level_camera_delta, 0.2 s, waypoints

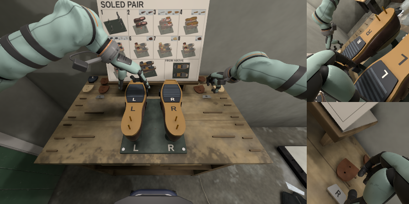R 285 352 385, 0 100 0, -14 0 99, 18, tips 13 18 90, 14 60 92, 5 37 62. L -67 242 273, 0 100 1, -100 0 -4, 60, tips 13 10 103, 13 -89 104, 5 -37 62. Base. Head 0 33. Camera 419, 0 77 64, 100 0 0

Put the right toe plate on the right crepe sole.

R502535498500500500499t500500500i500500500m500500500 L477478505500481500473t500481489i500520488m500500501 B500500500 E499499
